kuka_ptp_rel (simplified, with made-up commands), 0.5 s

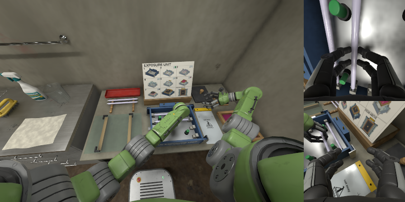R joints 48 35 37 20 97 -131 38, 565 -457 170, 38 66 -64, 86 -50 0, 62, tips 18 -39 146, 18 39 147, -18 39 147, -18 -39 147. L joints -50 16 47 28 18 -99 81, 483 -200 43, 26 1 -97, -97 -1 -26, 10, tips 19 13 145, 18 -13 145, -18 -13 145, -18 13 145. Torso joints 752. Base. Camera 110 -10 773, 63 -5 -78, -8 -100 0

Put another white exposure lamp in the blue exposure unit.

R: PTP_REL {A1 -0.01, A2 0.16, A3 -0.19, A4 -0.04, A5 -0.06, A6 0.07, A7 -0.07}
R: GRIP(62.1)
L: PTP_REL {A1 0.00, A2 0.38, A3 -0.51, A4 -0.24, A5 -0.20, A6 0.45, A7 -0.12}
L: GRIP(14.9)
L: SET_thumb({thumb_x 0.0, thumb_y 19.4, thumb_z 8.2})
L: SET_index({index_x 0.0, index_y -25.9, index_z 12.2})
L: SET_middle({middle_x 0.0, middle_y -25.3, middle_z 11.4})
L: SET_ring({ring_x 0.0, ring_y 26.3, ring_z 12.6})
